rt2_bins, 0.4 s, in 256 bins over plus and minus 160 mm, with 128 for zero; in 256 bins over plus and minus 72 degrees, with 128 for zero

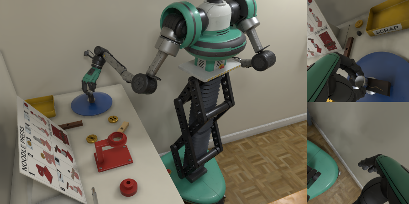R 134 -198 820, -42 -1 -91, 91 3 -42, 96, tips 15 -12 123, 21 106 124, 4 106 125, -13 107 122, -28 104 102. L 341 517 967, -1 -1 -100, 31 -95 1, 19, tips 14 -31 124, 25 -66 126, 6 -63 125, -10 -43 56, -22 -42 51. Base. Camera -757 959 1711, 63 -51 -58, -62 -79 1

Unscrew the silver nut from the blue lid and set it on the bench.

0 128 128 128 128 128 128 0 128 128 128 128 128 128 128 128 128 128 128 128 128 128 128 127 129 127 129 127 93 189 127 136 130 128 122 129 128 123 129 128 128 128 128 128 128 128 128 128
